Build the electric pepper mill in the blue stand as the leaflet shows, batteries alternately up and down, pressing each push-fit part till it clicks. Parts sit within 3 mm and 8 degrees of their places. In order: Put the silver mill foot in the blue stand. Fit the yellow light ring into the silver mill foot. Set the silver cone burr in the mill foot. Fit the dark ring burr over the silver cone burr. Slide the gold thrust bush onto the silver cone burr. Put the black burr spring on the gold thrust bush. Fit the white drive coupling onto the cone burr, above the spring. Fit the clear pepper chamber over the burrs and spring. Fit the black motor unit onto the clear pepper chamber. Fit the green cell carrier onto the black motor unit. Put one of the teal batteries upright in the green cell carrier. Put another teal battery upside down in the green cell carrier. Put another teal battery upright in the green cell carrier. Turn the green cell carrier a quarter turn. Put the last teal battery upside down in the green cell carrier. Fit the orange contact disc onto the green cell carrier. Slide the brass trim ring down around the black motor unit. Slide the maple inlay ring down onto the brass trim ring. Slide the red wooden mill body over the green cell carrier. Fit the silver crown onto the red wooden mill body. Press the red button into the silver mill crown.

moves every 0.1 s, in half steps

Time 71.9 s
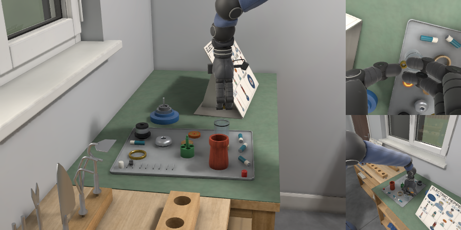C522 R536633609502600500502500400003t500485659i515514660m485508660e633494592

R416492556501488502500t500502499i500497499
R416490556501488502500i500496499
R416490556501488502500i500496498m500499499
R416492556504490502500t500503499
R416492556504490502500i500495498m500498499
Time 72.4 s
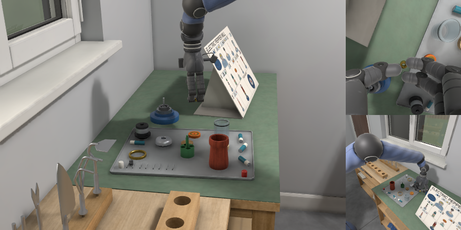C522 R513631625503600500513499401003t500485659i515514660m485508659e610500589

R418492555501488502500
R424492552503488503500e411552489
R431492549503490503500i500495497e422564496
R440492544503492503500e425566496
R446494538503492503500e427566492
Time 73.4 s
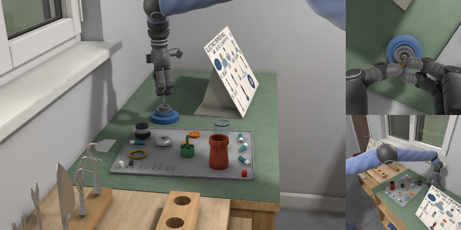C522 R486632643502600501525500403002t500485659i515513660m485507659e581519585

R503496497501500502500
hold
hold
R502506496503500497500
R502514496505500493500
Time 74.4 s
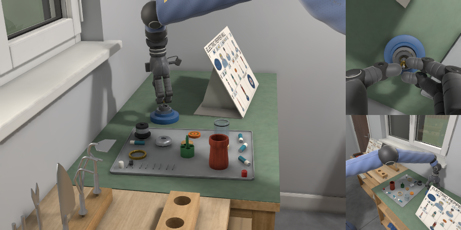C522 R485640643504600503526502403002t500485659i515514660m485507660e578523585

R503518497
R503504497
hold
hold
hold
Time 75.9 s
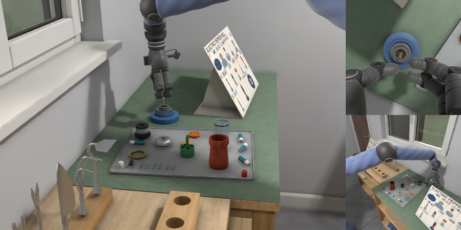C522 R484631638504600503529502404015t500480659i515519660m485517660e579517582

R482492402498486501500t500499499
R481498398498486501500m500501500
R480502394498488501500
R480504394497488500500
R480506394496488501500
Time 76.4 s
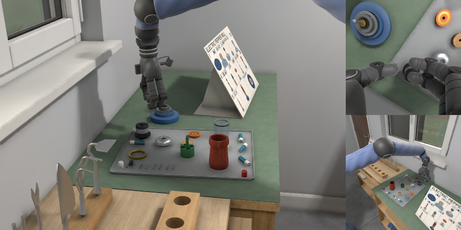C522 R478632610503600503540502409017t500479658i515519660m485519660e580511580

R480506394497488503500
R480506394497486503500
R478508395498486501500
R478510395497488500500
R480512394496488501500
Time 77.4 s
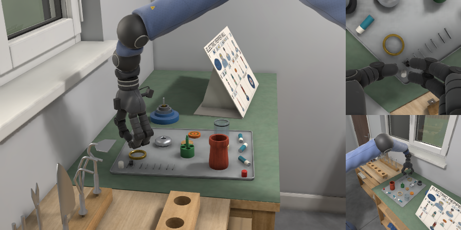C522 R465641554500600502562501422017t500479658i515519660m485519660e567511568

R495526470
R501514492498498501500
R503502497
hold
hold
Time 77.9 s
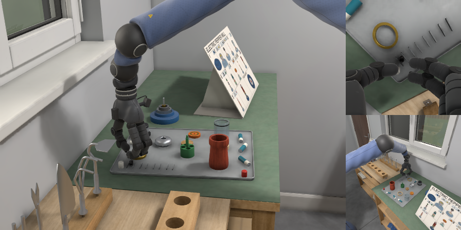C522 R464645550500600501564500423017t500479658i515519660m485519660e565512567

R500506500
R496516501
R496528501
R499534498498502501500
R503530500
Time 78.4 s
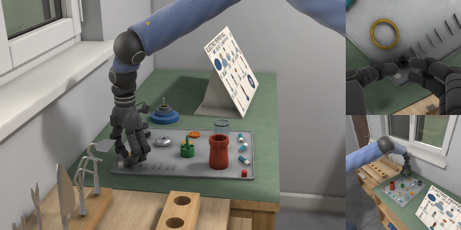C522 R463651550500600500563500423017t500479658i515519660m485519660e563516567

R503518500
hold
R503498497
Rt500504501i500495500m500495500
Rt500505501
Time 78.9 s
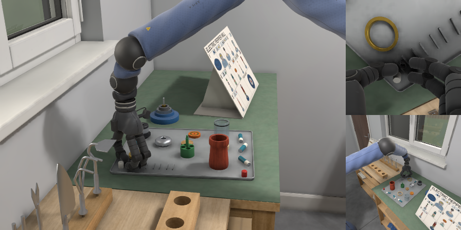C522 R463654550500600500563500423016t500480658i515519660m485519660e562518568

R503496500t500505500i500495500m500495500
Rt500504500i500495500m500494500
Rt500504500i500495500m500494500
Ri500494500m500494500
Rt500500499i500499499m500499499
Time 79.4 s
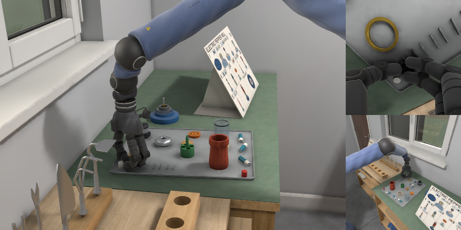C522 R463654550500600500563500423003t500485660i515513661m485510661e562518568

Rt500501498i500498498m500500499
Rt500502497i500497497m500500498
Rt500504498i500496498m500498499
hold
Rt500503499
hold
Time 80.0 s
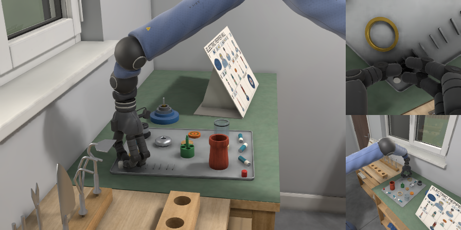C522 R463654550500600500563500423002t500486659i515513661m485508659e562518568

R503494500
R503480500
R503462500
R507444505
R514438517500502500500
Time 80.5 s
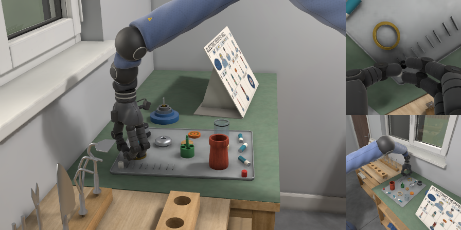C522 R464646551499600500563500422002t500486659i515513661m485508659e565514568

R528446545500508500500
R540460574502512499500
R547470589500514497500
R548474593499514498500
R548476596502512499500e543498532
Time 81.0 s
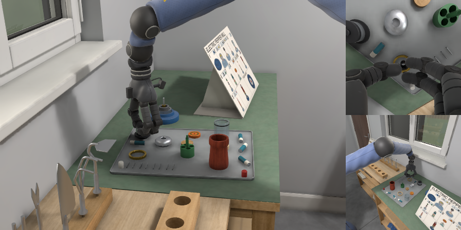C522 R474637572500600499554499416002t500486659i515513661m485508659e579512579

R545476598502512499500e534494521
R541476600502512499500
R535476602502512499500
R529476604502514499500
R523476604502514499500
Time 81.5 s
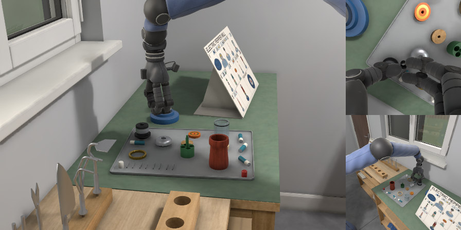C522 R484632601500600499543499410002t500486659i515513661m485508659e589510585

R519476605502512499500
R513476605502512499500
R509478606502512499500
R503480605502512499500
R502484604502514499500
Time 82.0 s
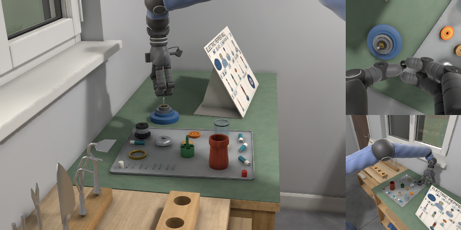C522 R486626630501600498532498405002t500486659i515513661m485508659e587512585

R503492595503514500500
R504506566503510500500
R503516534
R503512513503502500500
hold
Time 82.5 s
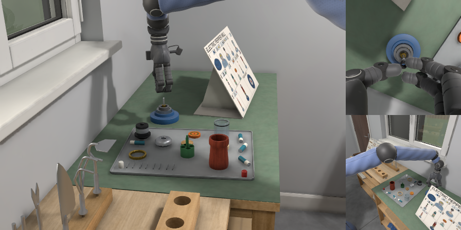C522 R486629643501600498526498403002t500486659i515513661m485508659e580518584

hold
hold
hold
hold
hold
R502496496
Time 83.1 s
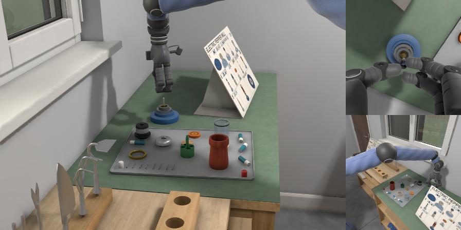C522 R485629643501600499526499403002t500486659i515513661m485508659e581518584

hold
hold
hold
R504508499499500496500
R506518498497500490500e442542479
R503524497
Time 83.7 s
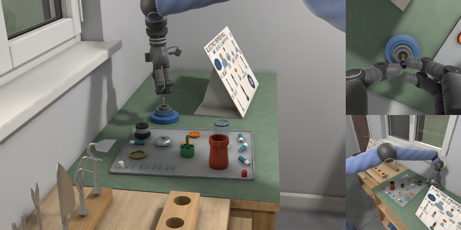C522 R486631642505600498526496403002t500486659i515513661m485508659e576521582

R502524499
R506524498500500500500
R506530498
R504528499
R503520497
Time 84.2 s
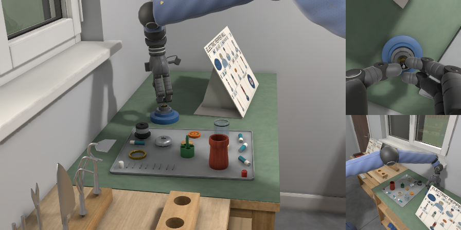C522 R486640643506600497526496403002t500486659i515513661m485508659e574526583

R503506497
R505498496
hold
hold
Rt500502499i500495497
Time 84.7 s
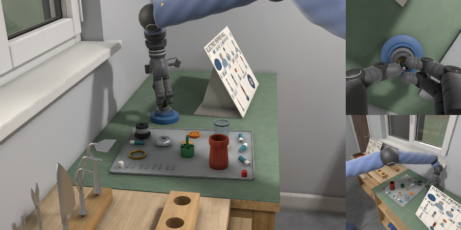C522 R486641642506600497526496403002t500486659i515513661m485508659e575526584

hold
R504496499
hold
hold
R504494499i500496498
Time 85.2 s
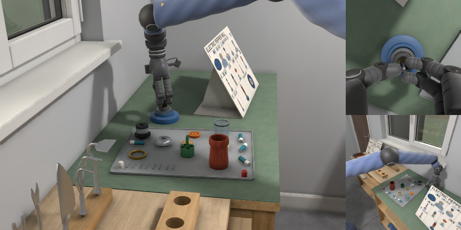C522 R486641643506600497526496403002t500485659i515512660m485508659e575527584

Rt500501500i500498499
Rt500499500i500501500m500501500
R505492496t500498500i500502500m500502500
R505476496t500496500i500504500m500504500
R502460496t500500499i500500499m500501500
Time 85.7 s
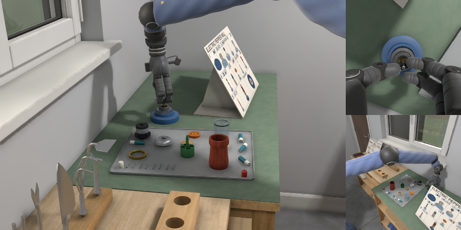C522 R486639643506600497526496403006t500483659i515514660m485509659e575525584

R494452487t500496500i500503500m500506500
R484456472t500495500i500506500m500510501
R466472445m500510501
R448488421501500502500
R442500410
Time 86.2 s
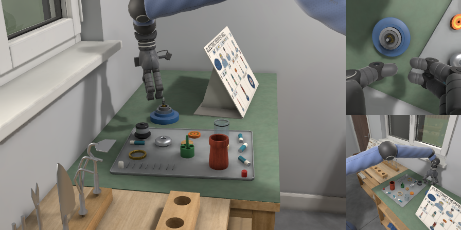C522 R476631629506600498526497403020t500478659i515521660m485520660e571520578

R442504408500500503500
R445506405m500501500
R451506403498500504500
R458506399500500506500
R464506394
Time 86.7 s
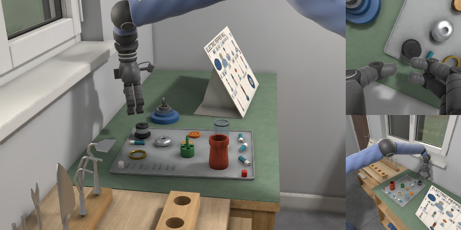C522 R462634606504600499526498403021t500477659i515521660m485521660e565518571

R470506391
R477506390500500503500
R486506391
R493504390
R497506389498500504500
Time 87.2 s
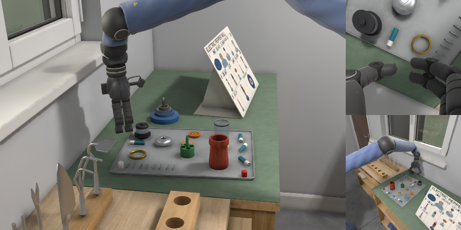C522 R455637573502600500526500403021t500478659i515521660m485521660e562516567

R501508388
R505514393
R506518400500498503500
R507524431
R506524464
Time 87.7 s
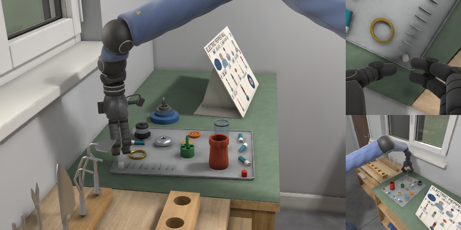C522 R456642549500600501527501404021t500478659i515521660m485521660e560516564

R504516489
hold
hold
hold
R502504496500494500500
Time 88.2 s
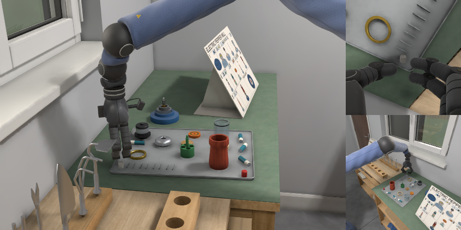C522 R456644548500600500527500404021t500478659i515521660m485521660e560517565

R500516497500486500500
R499526498500486500500
R499532498498490501500
R502530499498494501500
R504520499
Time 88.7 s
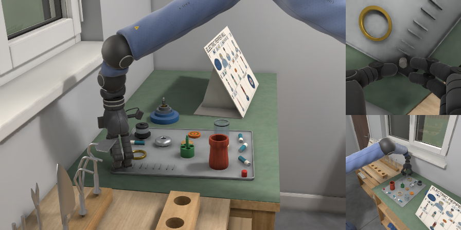C522 R455653547500600500536500407021t500478659i515521660m485521660e557520564

R503508497
hold
hold
Rt500504500i500495500m500496500
Rt500505500m500495500
Rt500505500i500495500
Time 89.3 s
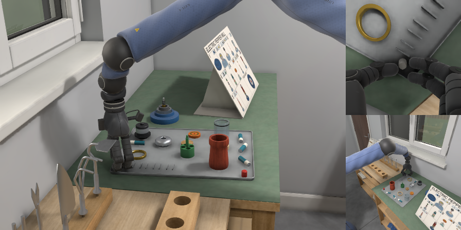C522 R455654547500600500536500407015t500480659i515518660m485519660e557521564

Rt500504500i500494500m500495500
Rt500503500m500495500
Rt500503500
Rt500501498i500498498m500500499
R503496500t500503497i500496497m500499498
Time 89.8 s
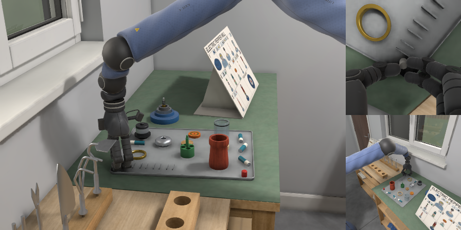C522 R455653547500600500536500407007t500484659i515515661m485513660e557521564

Rt500505496i500494496m500498498
Ri500495497
Ri500494497m500497499
Rt500503498i500495498m500499500
Rt500502499m500501501
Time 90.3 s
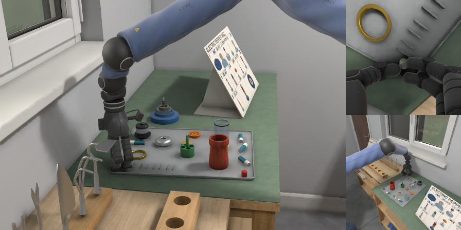C522 R455653547500600500536500407006t500484658i515515660m485510658e557521564

R503494500
R504482502i500496498
R507468508
R514458535500502500500
R524454564
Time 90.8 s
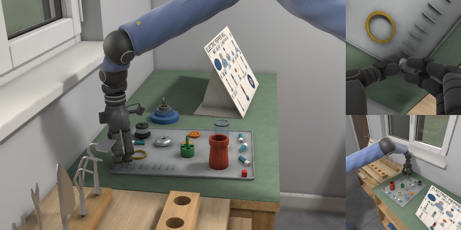C522 R456648551500600500536500407007t500484658i515515660m485512659e560518566

R531460585500504500500
R531466592t500503499i500495498m500499500
R532470596500502497500
R532470596502504499500t500505498i500494498
R534470595502504499500i500494497m500498499
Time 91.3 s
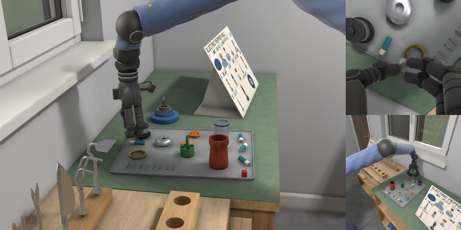C522 R463640573500600499534499406007t500484659i515514661m485511659e571517576

R534470595t500505497
R532472596502502499500t500506497i500492496m500498499
R534472598502504499500
R534472595502504499500t500505498i500493497
R534470595
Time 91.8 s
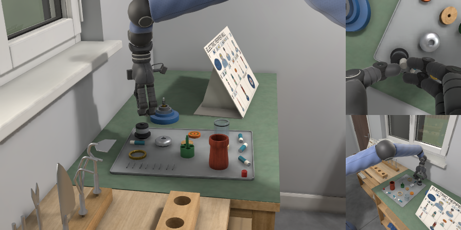C522 R472633600500600498531498405005t500484659i515515661m485509658e580516582

R532470596502504499500t500504498m500501501
R532470596t500502499i500495498m500502502
R534474595500502500500m500502501
R534474595500504500500
R533480593t500502499m500501500
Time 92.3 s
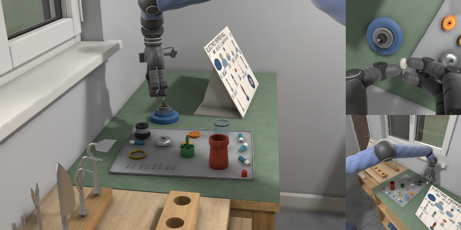C522 R481626629500600497527497404006t500484659i515515661m485511659e582515584

R529488583502502499500
R523502557502502499500
R513514528
R508510509503502500500
hold
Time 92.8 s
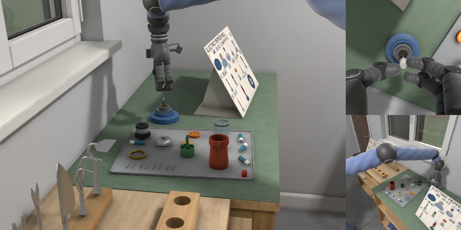C522 R486627643501600497526497403006t500484659i515514661m485511659e581519585

hold
R503496497
R503500497
R502514496504500499500
R500526494509500498500
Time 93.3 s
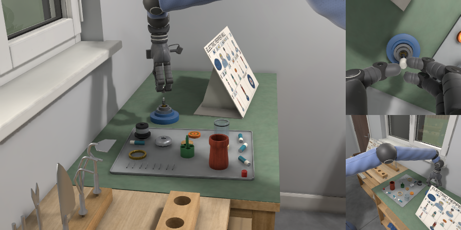C522 R486628643501600498525498403006t500484659i515514661m485511659e581519585

R502528496
R503522497
R504518499
R503516497
R503508497
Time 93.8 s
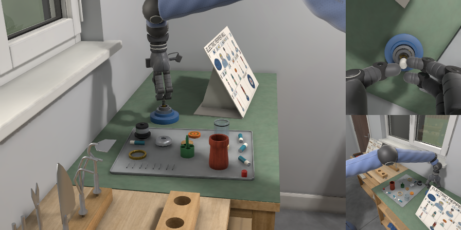C522 R485636643502600502526501403006t500484659i515514661m485511659e580522586

hold
Rt500503498i500495497
hold
Rm500499500
hold
Rt500504498i500494497
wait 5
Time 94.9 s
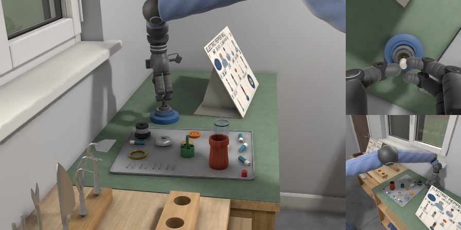C522 R485636643502600502526501403006t500484659i515514660m485510659e580522586

hold
hold
hold
Rt500503499i500495498
hold
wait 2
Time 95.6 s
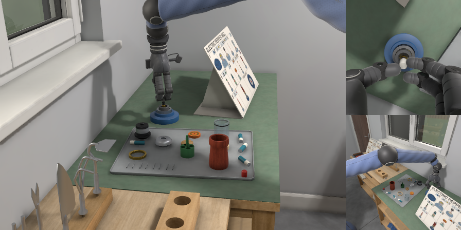C522 R485636643502600502526501403006t500484659i515514660m485510659e580522586

Rt500502499i500496499
R503496497t500501499i500498499
Rt500499500i500501500m500501500
R503492497t500498500i500502500m500502500
R503478497t500496500i500504500m500504500
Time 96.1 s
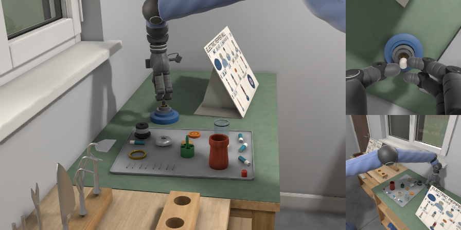C522 R485636642502600502526501403008t500483659i515515661m485511659e580522586

R506464495t500499500i500500499m500501500
R521462482t500495500i500505500m500507501e510476494
R539466469t500488500i500512500m500515501e533454495
R554472459t500482503i500521504m500523505e546446498
R562484449498500501500t500484504m500520505e554448501
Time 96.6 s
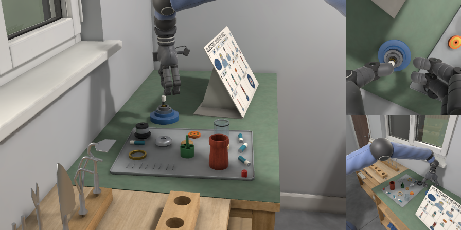C522 R494628635501600502526502403039t500468661i515530663m485529662e590509585

R567494445e560460509
R574496442
R577496439497498500500
R582496435t500500499
R586496431497500500500
